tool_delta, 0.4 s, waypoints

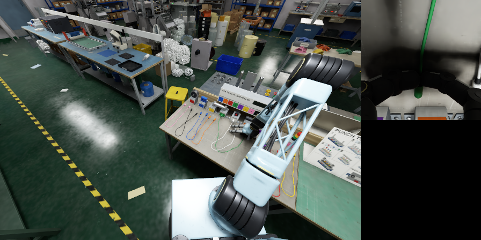R 567 897 584, 8 98 20, -83 -5 56, 0, tips 0 -13 157, 30 122 159, 0 9 160, -30 123 158. Base. Camera 901, 0 76 65, 100 0 0

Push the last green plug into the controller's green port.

R510506458499499499500t500503499i500489509m500494497r500489509 B500500500
